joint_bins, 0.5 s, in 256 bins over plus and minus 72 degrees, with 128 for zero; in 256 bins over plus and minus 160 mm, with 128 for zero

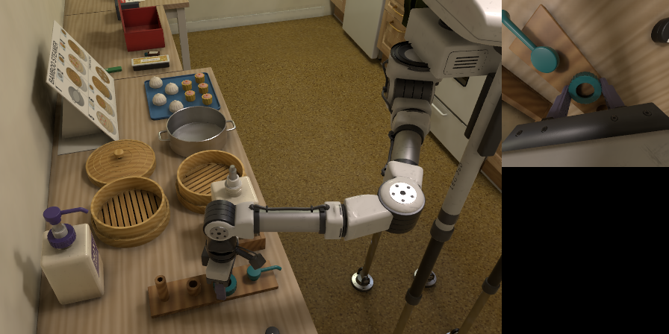R joints -73 82 90 81 -82 -89 10, 740 314 826, 0 0 -100, 31 95 0, 53. Torso joints 634. Base. Camera 747 929 1745, -8 -74 -67, -99 12 0

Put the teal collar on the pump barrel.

127 132 124 130 125 123 120 112 132 128 128 128
